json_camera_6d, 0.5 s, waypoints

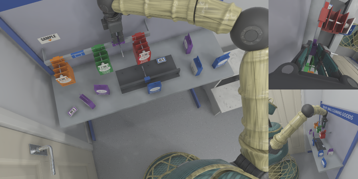R -78 -241 982, 6 34 94, 29 89 -34, 19. Camera 1115, -5 -34 -94
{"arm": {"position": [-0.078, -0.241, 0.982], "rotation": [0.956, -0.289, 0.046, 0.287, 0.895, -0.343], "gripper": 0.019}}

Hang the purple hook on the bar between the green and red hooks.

{"arm": {"position": [-0.077, -0.237, 0.993], "rotation": [0.956, -0.289, 0.047, 0.287, 0.895, -0.343], "gripper": 0.015}}
